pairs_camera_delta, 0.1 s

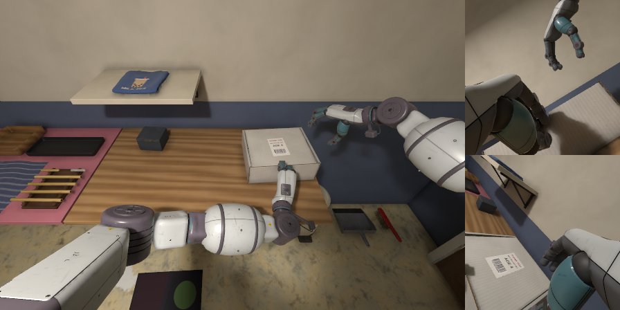R 354 -89 830, -21 50 84, -61 -74 29, 79, tips 22 8 153, 30 108 155, 5 108 154. L 208 78 850, 9 -20 98, -6 98 20, 14, tips 21 -41 153, 30 -76 155, 6 -75 155. Base. Head 0 43. Camera 1503, 0 -73 -68

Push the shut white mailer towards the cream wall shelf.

R: position x=+28 y=+15 z=-25 rotation rx=+2.0 ry=-0.2 rz=+3.9 grip=+1 thumb thumb_x=+0 thumb_y=+0 thumb_z=+0 index index_x=+0 index_y=+1 index_z=+0 middle middle_x=+0 middle_y=+0 middle_z=+0 | L: position x=+0 y=+1 z=+0 rotation rx=+0.0 ry=-0.1 rz=+0.0 grip=+1 thumb thumb_x=+0 thumb_y=+0 thumb_z=+0 index index_x=+0 index_y=+0 index_z=+0 middle middle_x=+0 middle_y=-1 middle_z=+0 | head pan=-0.1 tilt=+0.0
